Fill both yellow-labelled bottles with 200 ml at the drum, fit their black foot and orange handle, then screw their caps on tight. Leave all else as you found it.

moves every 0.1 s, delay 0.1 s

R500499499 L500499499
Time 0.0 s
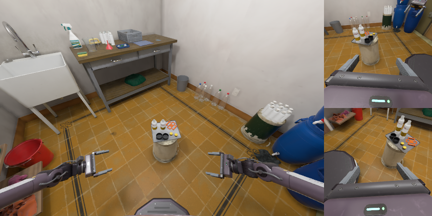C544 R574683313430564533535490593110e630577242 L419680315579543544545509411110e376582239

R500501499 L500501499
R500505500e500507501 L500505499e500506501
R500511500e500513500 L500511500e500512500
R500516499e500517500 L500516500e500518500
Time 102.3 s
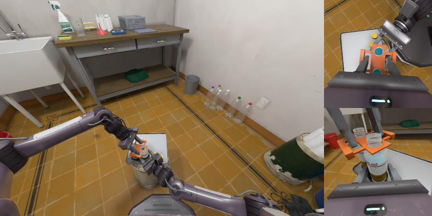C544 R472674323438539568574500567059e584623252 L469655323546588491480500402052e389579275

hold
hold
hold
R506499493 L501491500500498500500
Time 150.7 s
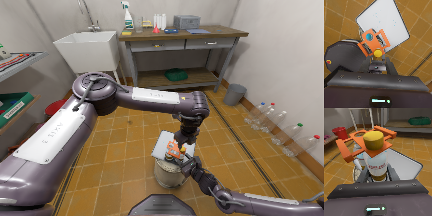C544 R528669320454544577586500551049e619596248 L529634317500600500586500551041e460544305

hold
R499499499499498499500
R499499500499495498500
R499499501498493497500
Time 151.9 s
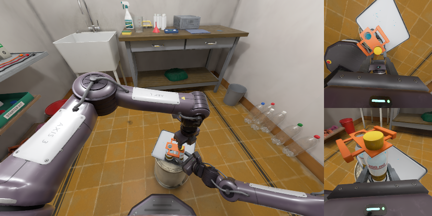C544 R527669320447551567578498563049e622591250 L529634317500600500586500551041e460544305

hold
hold
R500500499
R500501499
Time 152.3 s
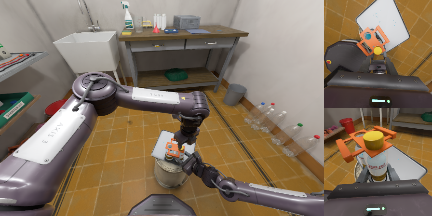C544 R527669320447551567578498563049e622591250 L529634317500600500586500551041e460544305

R499501499
R499501499501501501500
R500500499501501502500
R501500499501500502500
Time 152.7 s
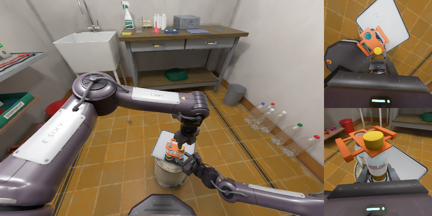C544 R527670320447550568578499562049e621592250 L529634317500600500586500551041e460544305

hold
R500500499501500502500
R500500499
R501500499500500502500
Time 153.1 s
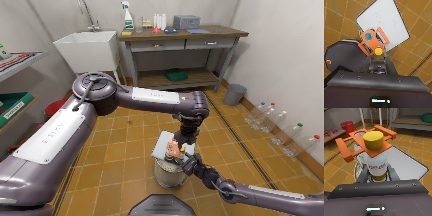C544 R527671320445548569578500562049e621592250 L529634317500600500586500551041e460544305

R500500499
hold
R499500500500500499500
R499500500500500498500
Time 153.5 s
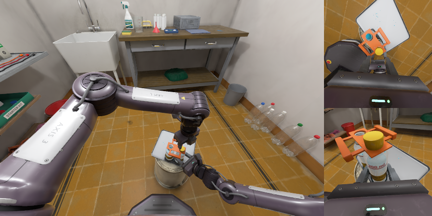C544 R528671320445547569578502562049e621592250 L529634317500600500586500551041e460544305

R499499500500500498500
hold
hold
hold
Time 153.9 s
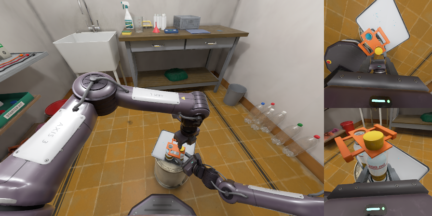C544 R527671320446548568578500562049e621592250 L529634317500600500586500551041e460544306

R499498499
R499496499
R500495500
R500495500500499500500
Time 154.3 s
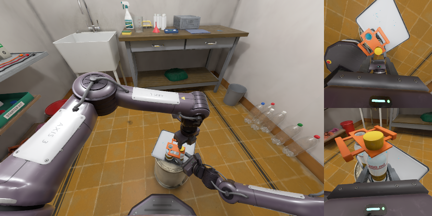C544 R527671320446549568578500562049e621592250 L529634317500600500586500551041e460544305

hold
R499497499500499500500
R499498499
hold
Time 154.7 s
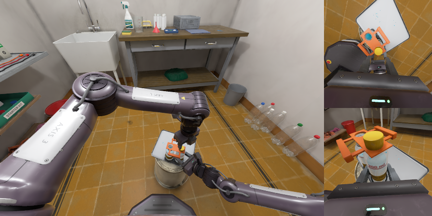C544 R527670320445549567577500563049e622591250 L529634317500600500586500551041e460544305

hold
hold
hold
hold
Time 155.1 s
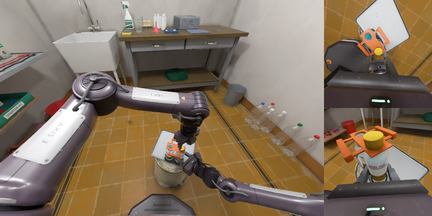C544 R527670320445549567577500563049e622591250 L529634317500600500586500551041e460544305

R500500500501501500500
R500501500
R499501499
R499500499
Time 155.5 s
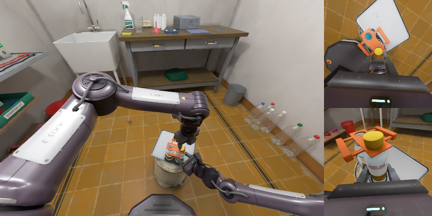C544 R527671320445549568578500563049e622592250 L529634317500600500586500551041e460544305

R500501499
R500501500
hold
hold
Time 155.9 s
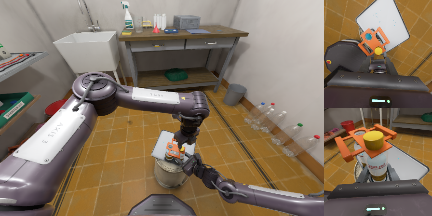C544 R527671320445549568578500563049e621592250 L529634317500600500586500551041e460544305

R500500499
hold
hold
R499498499
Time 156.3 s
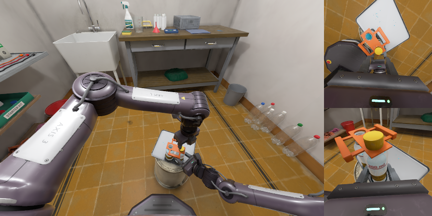C544 R527671320445548568578500563049e621592250 L529634317500600500586500551041e460544306

R499496499
R500495500
R500495500500499500500
R499496499500498500500
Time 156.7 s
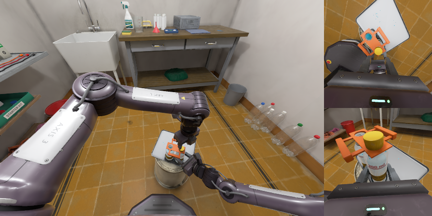C544 R527670320445549568578500563049e622592250 L529634317500600500586500551041e460544305

R499498499500498500500
R500499499500498500500
hold
hold
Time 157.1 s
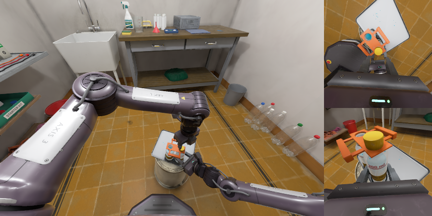C544 R527670320443549566576500565049e622590250 L529634317500600500586500551041e460544305

hold
R499499500
R499500500
R499501499
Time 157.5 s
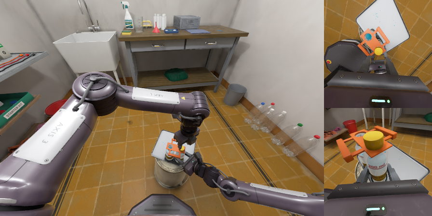C544 R527670320443549566576500565049e622590250 L529634317500600500586500551041e460544305

R499501499
R500502499
R500502500
R500502499
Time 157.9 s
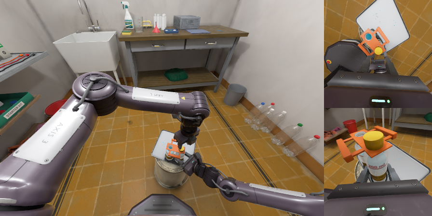C544 R527671320443549566576500565049e622591250 L529634317500600500586500551041e460544305

R500501499
hold
hold
hold
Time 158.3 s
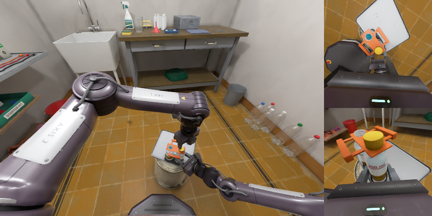C544 R527672320443549566576500565049e621592250 L529634317500600500586500551041e460544305

R499500500
R499501500
R499502499
R500503499
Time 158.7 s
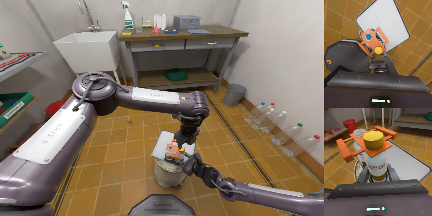C544 R527673320443549566576500565049e621592250 L529634317500600500586500551041e460544305

R500503499
R500502500
hold
R499500499
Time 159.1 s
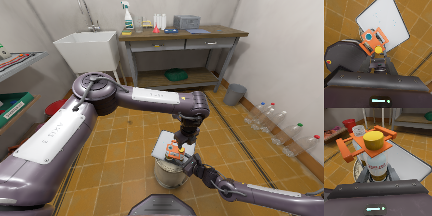C544 R527675320443549566576500565049e621593251 L529634317500600500586500551041e460544305

R499500499
R500500499
hold
hold
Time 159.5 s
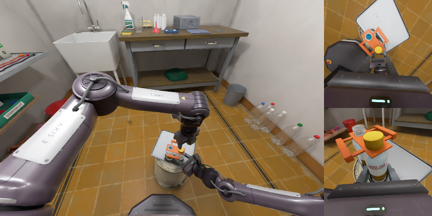C544 R527675320443549566576500565049e620593251 L529634317500600500586500551041e460544305

hold
hold
hold
R500500500
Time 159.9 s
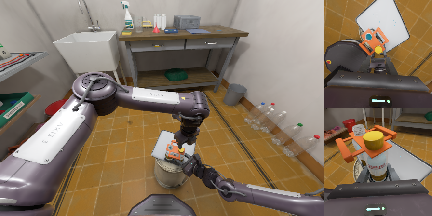C544 R527675320443549566576500565049e620593251 L529634317500600500586500551041e460544305

hold
hold
L499508501500506500500e503498499
L498518502500511500500e507497498
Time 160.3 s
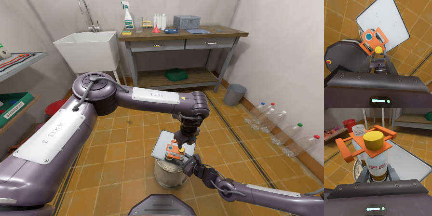C544 R527675320443549566576500565049e620593251 L529635317500600500587500550041e460544306

L497524503500514500500e506502499
L498525503500516500500
L498525502500515500500e504515501
L499523501501511499500
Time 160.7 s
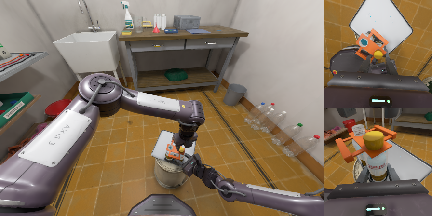C544 R527675320443549566576500565049e620593251 L529645318500600500596500529041e462545305

L499517500501506499500
L499511500500502500500
L499505500
hold
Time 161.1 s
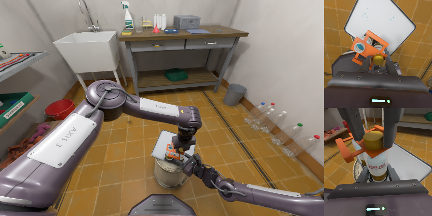C544 R527675320443549566576500565049e621593251 L528652319500600500598500522041e463550305

R499500499
L499499499500500500482
hold
hold
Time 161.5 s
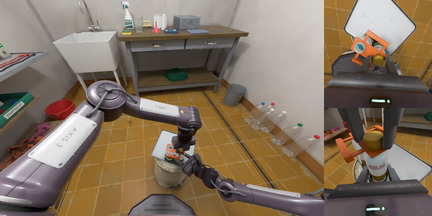C544 R527675320443549566576500565049e620593251 L528653319500600500598500522041e463550305

hold
hold
hold
hold
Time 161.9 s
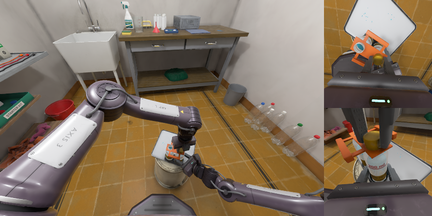C544 R527675320443549566576500565049e620593251 L528653319500600500598500522030e463550305

L499500500500500500492
hold
hold
L499500499501493500500
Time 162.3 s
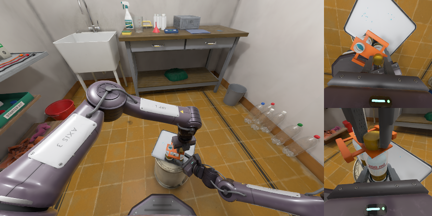C544 R527675320443549566576500565049e620593251 L528653319500600500598500522029e463550305

L499500499501486500500
L499499500500480500500
L500499500500475500500
L500500500500472500500
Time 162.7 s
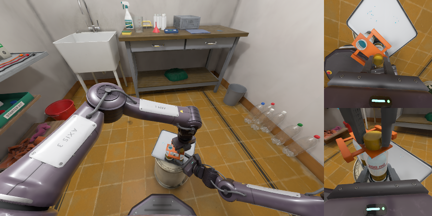C544 R527675320443549566575500566049e620593251 L528653319500600500590500543029e463552306

L499499500500472499500
L499499500500473499500
L499500499501474500500
L500500499501473500500e501504500
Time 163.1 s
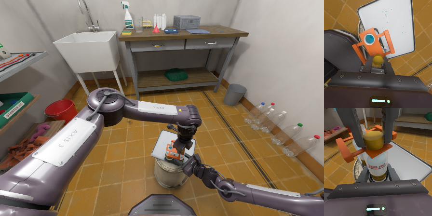C544 R527675320443549566576500565049e621593251 L529652319500600500565500576029e461556306

L499500500500474500500e503496500
L499499500500479500500
L499499499501484500500
L499500499501491500500
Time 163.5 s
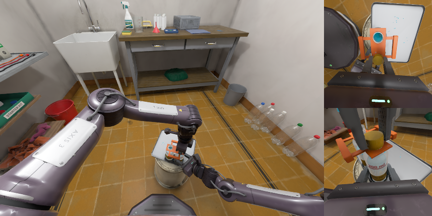C544 R527675320443549566576500565049e620593251 L528653319500600500534500594029e461556306

hold
hold
L499500500500507500500
L499500500500514500500
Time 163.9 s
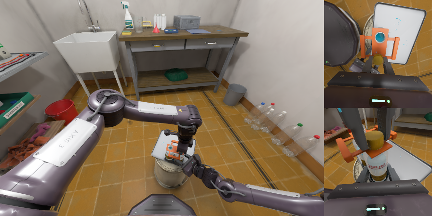C544 R527675320443549566576500565049e620593251 L529653319500600500531500595029e461557306

L499500499501521500500
L500500499501526500500
L500500499500528500500e505491499
L499500500500529500500
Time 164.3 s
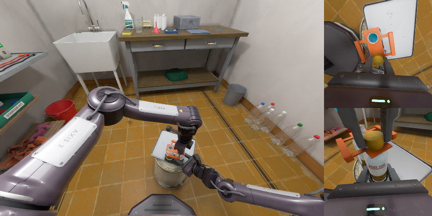C544 R527675320443549566576500565049e620593251 L529653319500600500561500579029e462555306

L499500500501529500500
L499500500501528500500
L499500500500524500500
L499500500500521500500
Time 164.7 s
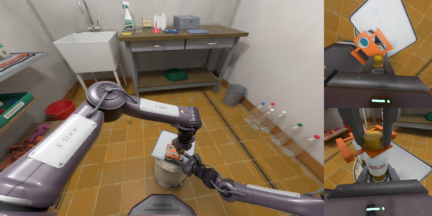C544 R527675320443549566576500565049e620593251 L529652319500600500588500547029e463551306

L499500499501520500500
L499500499501518500500e505492498
L499500499500513500500
L499500500500509500500
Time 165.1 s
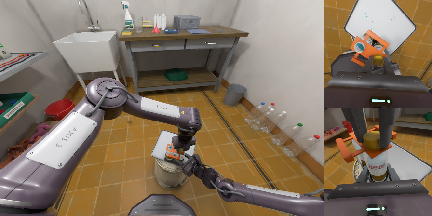C544 R527675320444549567576500565049e620594251 L529653319500600500598500521029e464548305

R500499499500500500500 L499499499500497500500
hold
hold
hold
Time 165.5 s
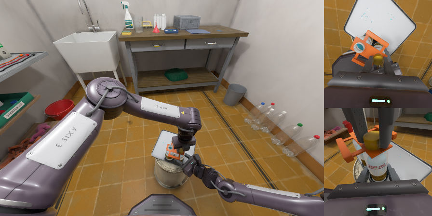C544 R527675320443549566576500565049e620593251 L529653318500600500598500521029e465547305

hold
L499499500500504500500
L499499500500510500500
L499499500500513500500
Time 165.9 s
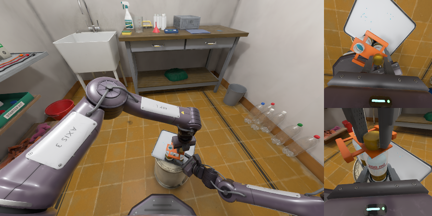C544 R527675320444549567576500564049e620593251 L529653319500600500599500517029e465547305

L499499499501514500500
R500499499500500500500 L499499500500497500500
R500499499
hold
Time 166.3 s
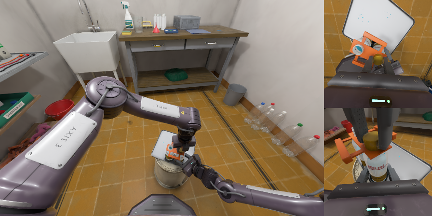C544 R527675320445549567577500564049e620594250 L529653318501600499599499513029e465547305

hold
hold
R500499499500500500500
hold
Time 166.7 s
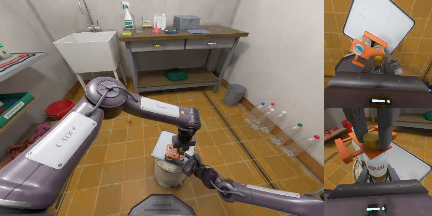C544 R527675320444549567577500564049e620594251 L529653318501600499599499513029e464547305

hold
hold
R500499499500500500510 L499499500501499500513
R500499499500500500508
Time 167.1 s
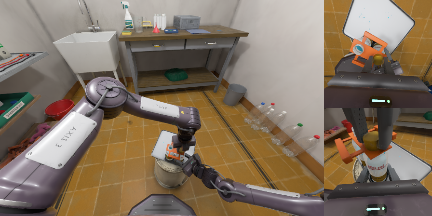C544 R527675320444549567577500564049e620593251 L529653319501600499599499513029e464547305

hold
hold
hold
R499499500
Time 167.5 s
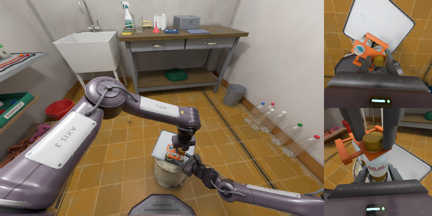C544 R527675320444549567577500564058e620593251 L529653319501600500599499514042e464547305

hold
hold
hold
hold
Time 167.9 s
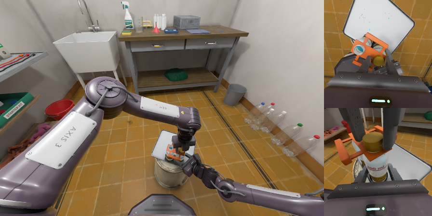C544 R527675320444550567577500564057e620593251 L529653319501600500599499514042e464547305

R499499500501501500500
hold
R499499499
hold
